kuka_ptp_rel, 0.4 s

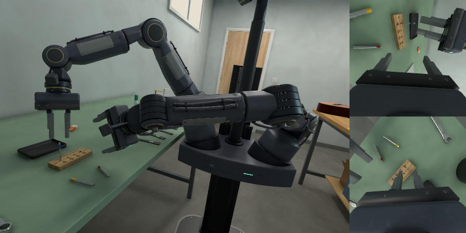R joints 24 28 -25 72 19 68 -95, 468 -521 95, 25 23 -94, 67 -74 0, 28. L joints -29 83 45 48 -8 43 21, 418 -411 99, -24 -82 -52, -20 -48 85, 88. Torso joints 515. Camera 886 -66 331, -93 -25 -26, -28 95 11

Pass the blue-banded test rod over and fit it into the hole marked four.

R: PTP_REL {A1 -1.02, A2 -3.25, A3 -0.09, A4 -7.02, A5 -2.22, A6 9.51, A7 3.50}
R: GRIP(30.9)
L: PTP_REL {A1 -0.04, A2 0.06, A3 0.00, A4 -0.14, A5 0.00, A6 0.08, A7 -0.01}
